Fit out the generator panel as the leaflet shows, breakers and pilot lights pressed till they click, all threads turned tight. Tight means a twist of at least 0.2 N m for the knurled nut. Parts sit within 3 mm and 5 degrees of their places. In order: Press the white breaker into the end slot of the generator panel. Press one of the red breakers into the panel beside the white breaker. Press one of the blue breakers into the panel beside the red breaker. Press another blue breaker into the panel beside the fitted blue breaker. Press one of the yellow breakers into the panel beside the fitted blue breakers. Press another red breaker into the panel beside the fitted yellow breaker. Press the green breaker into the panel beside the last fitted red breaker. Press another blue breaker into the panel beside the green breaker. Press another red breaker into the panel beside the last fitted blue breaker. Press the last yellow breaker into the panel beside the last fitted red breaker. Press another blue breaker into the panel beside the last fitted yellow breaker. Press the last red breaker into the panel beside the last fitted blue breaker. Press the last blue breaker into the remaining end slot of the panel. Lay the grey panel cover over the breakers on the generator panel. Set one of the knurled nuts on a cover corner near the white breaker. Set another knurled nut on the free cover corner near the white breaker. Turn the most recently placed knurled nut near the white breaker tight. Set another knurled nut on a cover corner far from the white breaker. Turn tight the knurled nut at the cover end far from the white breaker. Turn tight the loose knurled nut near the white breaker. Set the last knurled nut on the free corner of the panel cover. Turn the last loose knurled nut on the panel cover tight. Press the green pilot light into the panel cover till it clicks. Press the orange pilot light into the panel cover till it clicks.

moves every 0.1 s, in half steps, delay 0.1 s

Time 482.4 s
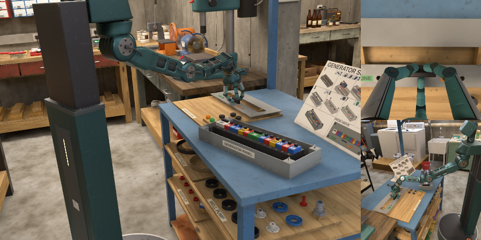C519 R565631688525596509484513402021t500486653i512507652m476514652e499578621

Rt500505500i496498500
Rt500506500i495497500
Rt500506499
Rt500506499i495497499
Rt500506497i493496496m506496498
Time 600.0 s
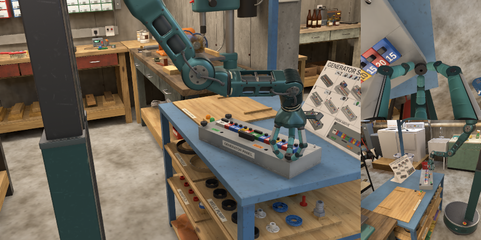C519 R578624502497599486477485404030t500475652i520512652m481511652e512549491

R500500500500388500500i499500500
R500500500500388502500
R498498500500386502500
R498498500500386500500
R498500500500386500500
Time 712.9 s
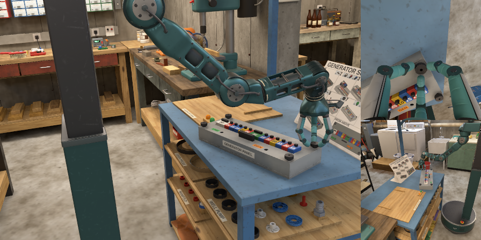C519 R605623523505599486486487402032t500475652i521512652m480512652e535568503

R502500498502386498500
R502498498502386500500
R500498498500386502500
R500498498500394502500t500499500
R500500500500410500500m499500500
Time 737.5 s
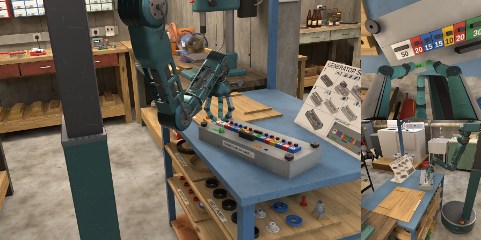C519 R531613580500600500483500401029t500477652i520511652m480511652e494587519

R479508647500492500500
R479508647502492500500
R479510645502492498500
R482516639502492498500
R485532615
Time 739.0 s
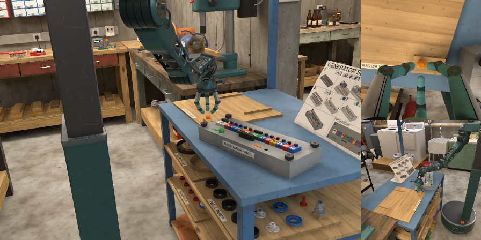C519 R524626633500600500493500400031t500476652i521512652m479512652e499564553

R504520498
R504526498
R502526500500500498500
R500520500
R500512500
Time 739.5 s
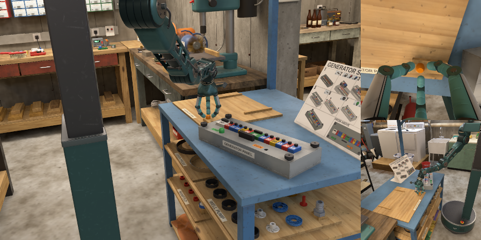C519 R524632633501600500493500400031t500476652i521512652m479512652e499563554

R500506500
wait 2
Rt500503500i498499500m502499500
Rt500505500i496497500m504498500
Rt500505500m504498500
Rt500505500i495497500m504497500
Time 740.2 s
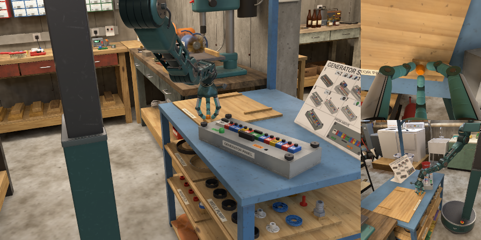C519 R524633633501600500493500400025t500480652i519511653m482511652e499562554

Rt500505500i495497500m504497500
Rt500503500m505497500
Rt500501499i499499499m501499499
Rt500507496i492495495m509495495
Rt500513493i484491490m516491490
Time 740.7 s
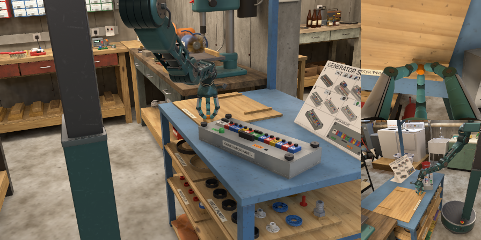C519 R524633633501600500493500400019t500482653i515509653m484509653e499562554

Rt500517492i480488488m521488487
hold
hold
R500474500
R500446500
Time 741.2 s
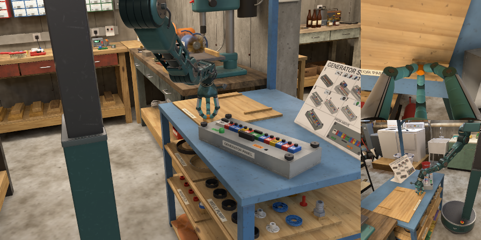C519 R524632633501600500493500400016t500484652i513508652m485509652e499563554

R500412500
R503394490
R517404456
R534434413
R543470384
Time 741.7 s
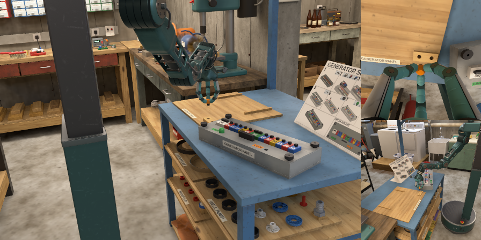C519 R526610627501600501493501400016t500484652i513508652m485509652e500569548

R549488373
R549500371
R549502373498498502500
R549502373
R551502371
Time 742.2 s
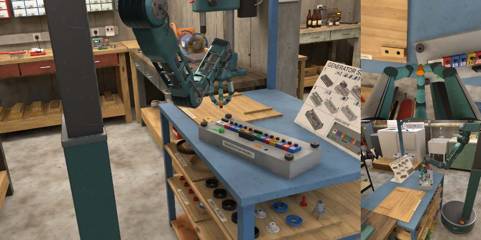C519 R539607595501600501494501400016t500484652i513508652m485509652e502581527

R549502371
R549502371
R549502373
R549502373498498500500
R549502373
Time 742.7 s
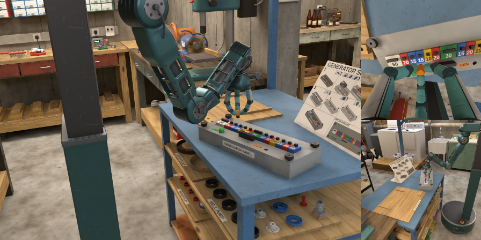C519 R551607561501600501494501400016t500484652i513508652m485509652e504586511

R551502373
R549504375
R546510380
R537526404
R526542431
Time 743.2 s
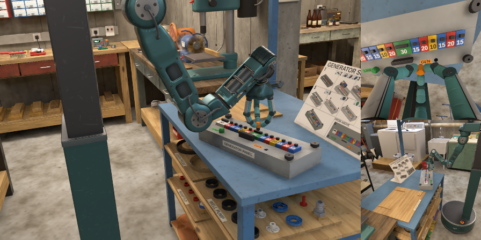C519 R563609530501600501495501400016t500484652i513508652m485509652e507586499

R514546463
R505538489
R500522500t500516492i482490489m520487488
Rm520487488
Rm520487488
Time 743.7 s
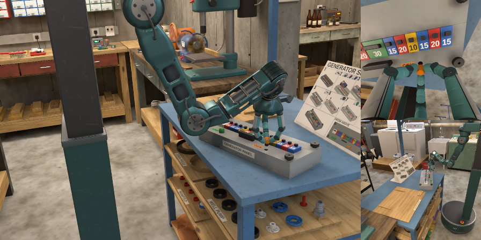C519 R566618523501600500495500400016t500484652i513508652m485509652e505587497

R500500500m519487488
R500502500m519487488
R500510502m519487488
R500516502500500502500m519487488
R498518502m519487488
R500516500m519487488
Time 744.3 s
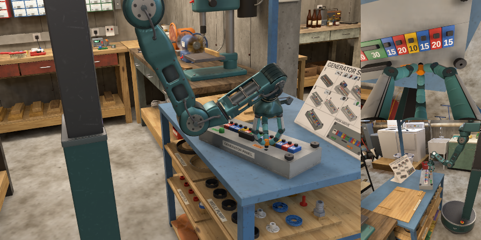C519 R566620523500600500495500400016t500484652i513508652m485509652e504588497

R500516500m519487488
R500512500m519487488
R500510500m519487488
Rm519487488
Rm519487488
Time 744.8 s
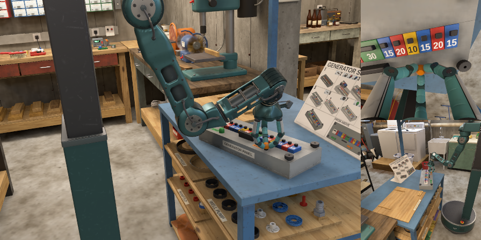C519 R566623523500600500495500400016t500484652i513508652m485509652e503588497

Rm519487488
Rm519487488
R502512500m519487488
R502520500m519487488
R500524500m519487488
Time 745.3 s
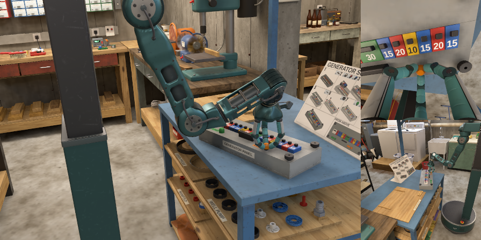C519 R566624523500600500495500400015t500484652i513508651m485509652e503588497

R500526500m519487488
Rm519487488
Ri481489488
R500510502
R500502502
hold
